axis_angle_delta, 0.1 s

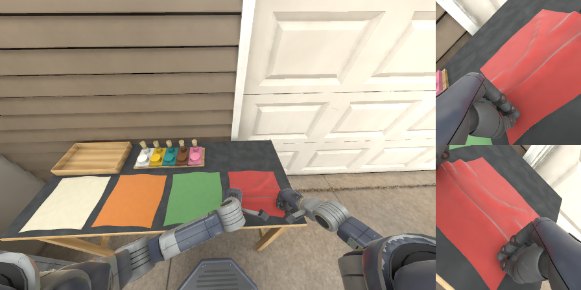R 355 -292 23, 0 3 -100, 98 21 0, 0, tips 15 43 124, 24 51 126, 6 52 125, -10 41 59, -21 41 54. L 367 -93 22, 0 -3 -100, -98 21 0, 0, tips 12 -43 124, 23 -47 124, 6 -54 125, -10 -41 61, -21 -40 55. Base. Camera 112 -5 673, 70 -3 -72, -4 -100 0

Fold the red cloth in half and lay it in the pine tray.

right position: 0.1 0.0 -0.5; rotation: 0.25 0.43 0.87 0.2; thumb: 0.0 0.2 -0.1; index: -0.1 -0.3 -0.1; middle: 0.0 -0.1 0.0; ring: 0.0 0.1 0.1; little: 0.0 0.0 0.1
left position: 0.0 0.0 -0.5; thumb: 0.2 -0.2 -0.1; index: 0.0 -0.1 0.0; middle: 0.0 0.1 -0.1; ring: 0.0 0.0 0.0; little: 0.0 0.1 0.1
base: 0.0 0.0 0.0
